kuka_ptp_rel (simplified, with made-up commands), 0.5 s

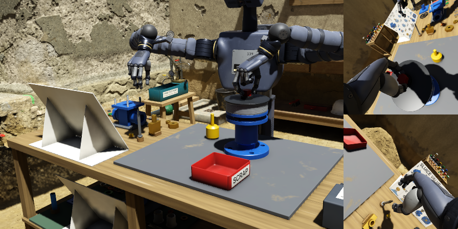R joints 112 66 -95 111 -101 72 -137, 540 -289 249, 0 0 -100, 100 9 0, 56, tips 15 11 124, 24 82 125, 6 82 125, -10 40 66, -21 39 60. L joints 102 52 -86 105 102 -64 -3, 521 139 244, 0 0 -100, -54 84 0, 26, tips 15 -26 124, 24 -68 125, 6 -67 124, -10 -40 63, -21 -40 57. Torso joints 679. Camera 1776 532 536, -84 -47 -27, -48 88 -5

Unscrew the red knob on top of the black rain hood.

R: PTP_REL {A1 -0.01, A2 -0.12, A3 0.00, A4 -0.17, A5 0.04, A6 0.01, A7 -0.06}
R: GRIP(56.4)
L: PTP_REL {A1 8.11, A2 -2.68, A3 -7.71, A4 10.54, A5 -24.30, A6 -7.06, A7 55.71}
L: GRIP(10.3)
L: SET_thumb({thumb_x -0.5, thumb_y 0.1, thumb_z 0.2})
L: SET_index({index_x 0.0, index_y 1.3, index_z -0.2})
L: SET_middle({middle_x 0.0, middle_y 1.4, middle_z -0.3})
L: SET_ring({ring_x 0.1, ring_y 0.0, ring_z -4.8})
L: SET_little({little_x -0.6, little_y -0.4, little_z -2.4})
